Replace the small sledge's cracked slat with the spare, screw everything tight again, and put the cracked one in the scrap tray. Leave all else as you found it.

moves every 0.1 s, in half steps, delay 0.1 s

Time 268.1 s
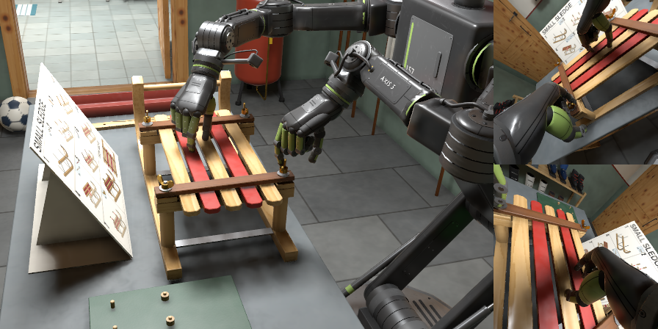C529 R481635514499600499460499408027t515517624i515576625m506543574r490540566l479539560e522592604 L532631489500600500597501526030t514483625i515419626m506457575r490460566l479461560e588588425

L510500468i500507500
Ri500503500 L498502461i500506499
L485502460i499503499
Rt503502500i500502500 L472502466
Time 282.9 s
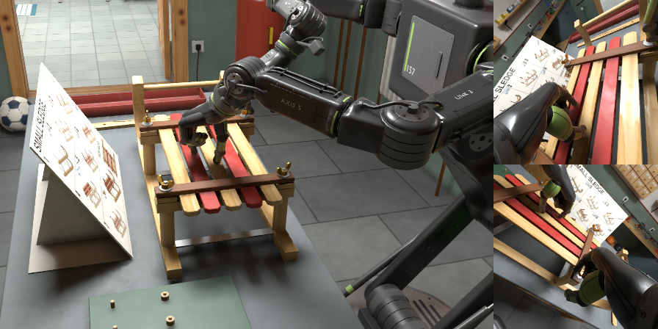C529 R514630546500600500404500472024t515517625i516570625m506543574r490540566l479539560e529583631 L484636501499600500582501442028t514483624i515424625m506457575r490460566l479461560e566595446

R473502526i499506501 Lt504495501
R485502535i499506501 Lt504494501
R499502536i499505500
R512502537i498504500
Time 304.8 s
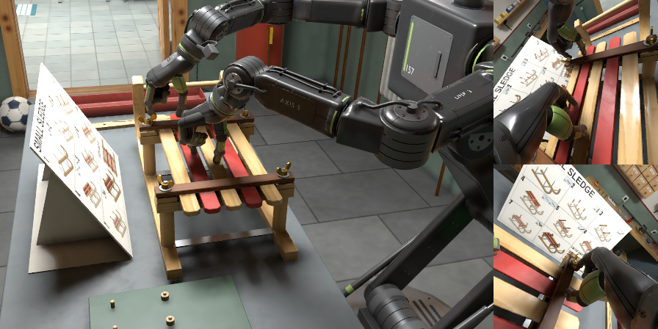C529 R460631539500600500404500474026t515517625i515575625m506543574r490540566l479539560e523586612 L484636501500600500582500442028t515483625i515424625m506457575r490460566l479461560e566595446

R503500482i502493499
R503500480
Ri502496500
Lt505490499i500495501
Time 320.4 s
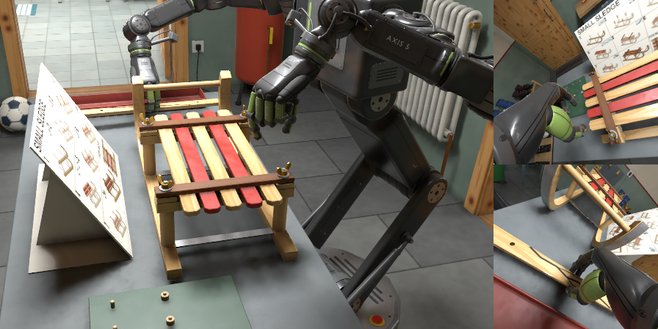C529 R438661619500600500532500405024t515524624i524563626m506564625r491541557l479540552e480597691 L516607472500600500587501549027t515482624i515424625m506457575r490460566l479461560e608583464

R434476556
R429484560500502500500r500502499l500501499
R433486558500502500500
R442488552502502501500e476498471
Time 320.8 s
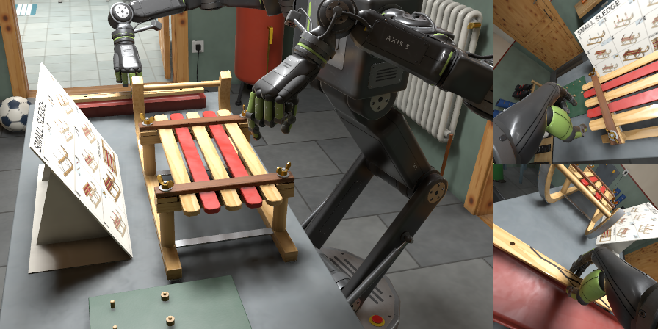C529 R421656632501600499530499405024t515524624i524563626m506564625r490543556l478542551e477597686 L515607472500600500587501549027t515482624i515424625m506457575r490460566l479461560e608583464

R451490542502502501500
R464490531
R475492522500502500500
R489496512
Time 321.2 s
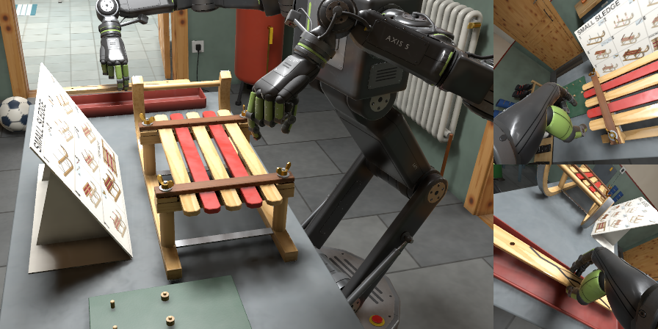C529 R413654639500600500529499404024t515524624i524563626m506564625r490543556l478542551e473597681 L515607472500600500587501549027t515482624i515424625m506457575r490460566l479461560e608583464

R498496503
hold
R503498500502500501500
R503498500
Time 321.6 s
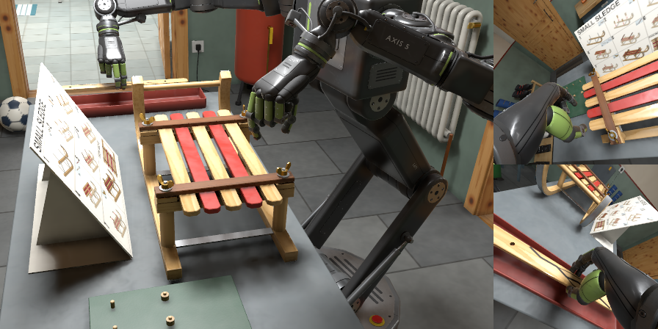C529 R412654640500600500529500404024t515524624i524563626m506564625r490543556l478542551e472597680 L515607472500600500587501549027t515482624i515424625m506457575r490460566l479461560e608583464

hold
hold
R512514504
R521532505
R519544504
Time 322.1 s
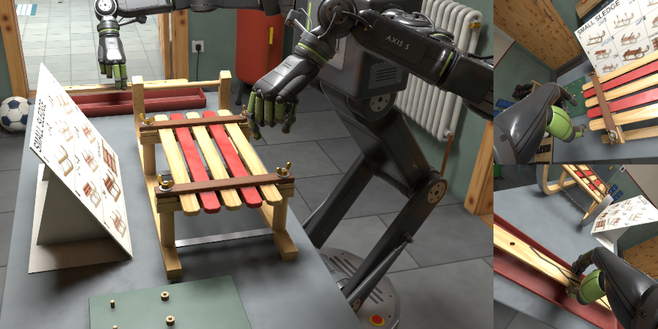C529 R413657640500600500529500404024t515524624i524563626m506564625r490543556l478542551e474598682 L515607472500600500587501549027t515482624i515424625m506457575r490460566l479461560e608583464

R510548502
R504542501
R501530498
R501514498
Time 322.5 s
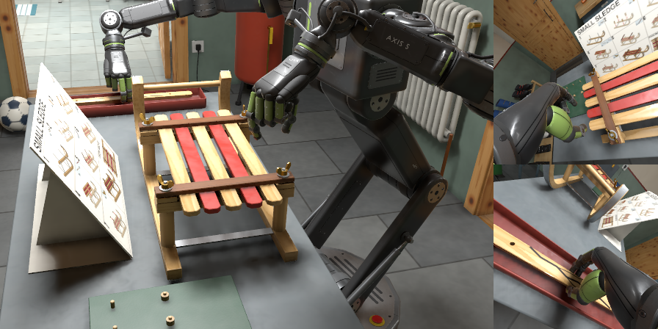C529 R415666641500600500529500404024t515524624i524563626m506564625r490543556l478542551e474601681 L515607472500600500587501549027t515482624i515424625m506457575r490460566l479461560e608583464

hold
hold
hold
R502500501
R502506501
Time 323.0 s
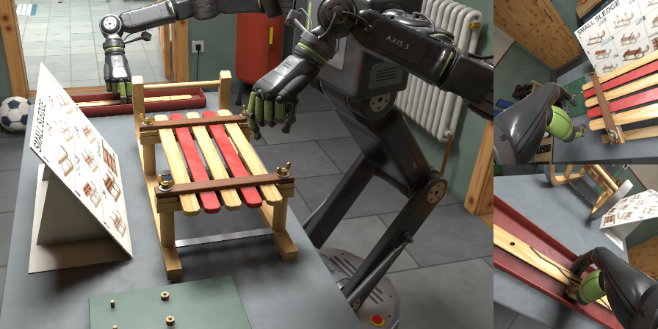C529 R415668641500600500529500404024t515524624i524563626m506564625r490543556l478542551e474602680 L515607472500600500587501549027t515482624i515424625m506457575r490460566l479461560e608583464

R503508500
R503506500
R503504500
R503496500
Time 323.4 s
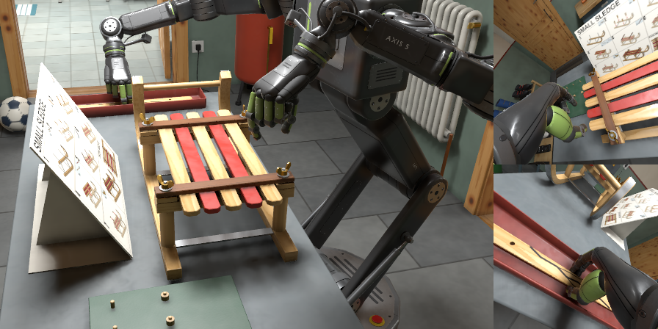C529 R415670641500600500529500404024t515524624i524563626m506564625r490543556l478542551e473603680 L515607472500600500587501549027t515482624i515424625m506457575r490460566l479461560e608583464

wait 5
Rt503525492i498486495m499490496
R502498501t501512497i499493498m500495498
Rt500499500i500501500m501500500
Rt500498500i500502500m500502500
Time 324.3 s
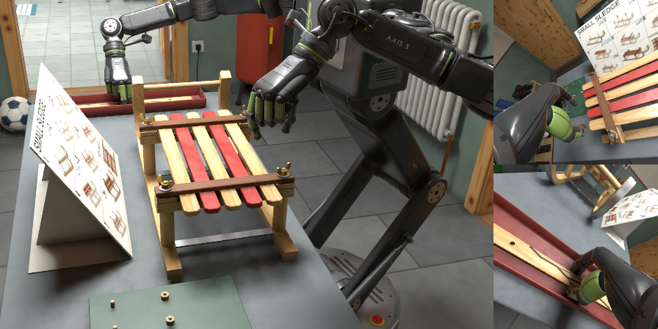C529 R415670641500600500529500404026t514523624i524564626m506564625r490543556l478542551e474603680 L515607472500600500587501549027t515482624i515424625m506457575r490460566l479461560e608583464

Rt500496500i500505500m500504500
Rt500496500i500510500m500507500r500498502l500499502
Rt501497500m500506500r500499504
Rt501499500i500504499r500497504l501498505
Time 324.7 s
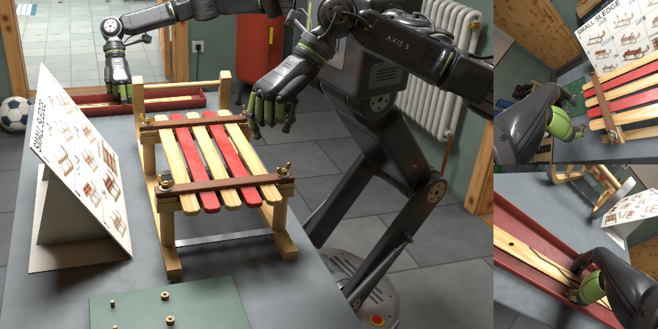C529 R415670641500600500529500404035t514520624i524573626m506568624r490542558l478541552e474603680 L515607472500600500587501549027t515482624i515424625m506457575r490460566l479461560e608583464

Rm500505501r500499506l501499503
R501484498i500499499m500506501r500500504
R501464498i500499500m500506501r500500504l501498503
R503440500t500499500m500505501
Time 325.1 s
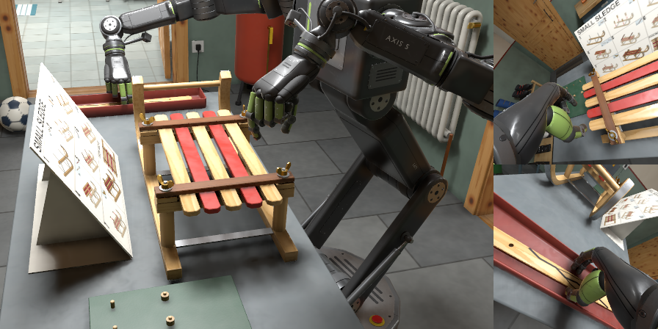C529 R415668641500600500529500404037t515520624i524573625m506572625r490541563l479540556e474603680 L515607472500600500587500549027t515482624i515424625m506457575r490460566l479461560e608583464

R504422501t500502500m500500501r500500502l500499502
R507410500m500498500l500500501
R514406505r500500501l500501501
R523410506
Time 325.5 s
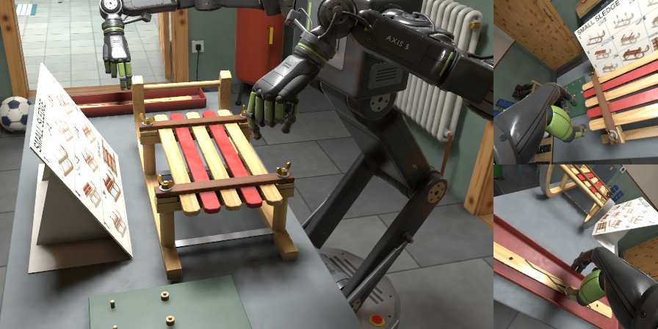C529 R416648641500600500529500404036t515521624i524572625m506573626r490540566l479538559e476596686 L515607472500600500587501549027t515482624i515424625m506457575r490460566l479461560e608583464

R529418508
R529430508
R527440507
R524452504
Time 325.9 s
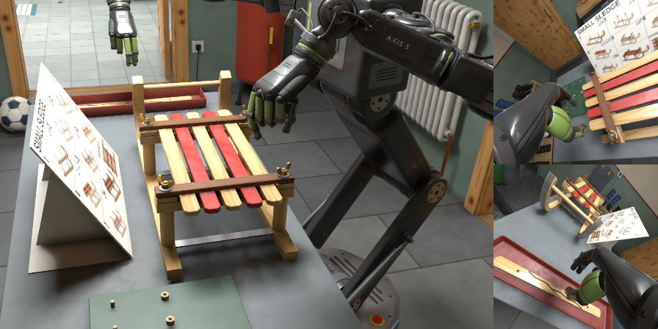C529 R421634643500600500529500404035t515522624i524572625m506572625r490540566l479539559e479592690 L515607472500600500587501549027t515482624i515424625m506457575r490460566l479461560e608583464

R519464504
R513478502
R506490502
hold
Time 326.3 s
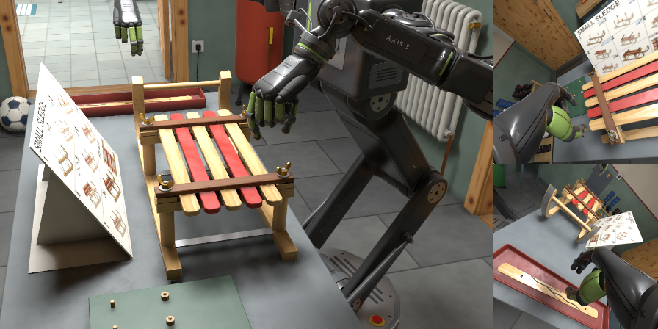C529 R424628644500600500529500404035t515522624i524572625m506572625r490540566l479539559e482590693 L515607472500600500587500549027t515482624i515424625m506457575r490460566l479461560e608583464

hold
hold
hold
hold
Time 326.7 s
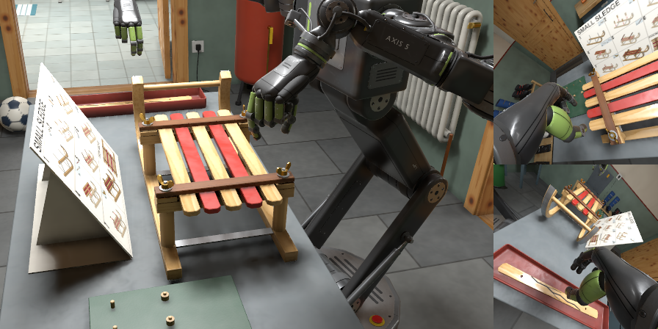C529 R424628644500600500529500404035t515522624i524572625m506572625r490540566l479539559e482590693 L515607472500600500587500549027t515482624i515424625m506457575r490460566l479461560e608583464

hold
hold
hold
hold
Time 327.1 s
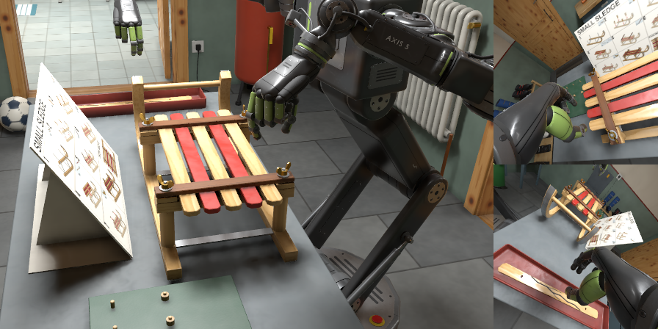C529 R424628644500600500529500404035t515522624i524572625m506572625r490540566l479539559e482590693 L515607472500600500587501549027t515482624i515424625m506457575r490460566l479461560e608583464

done
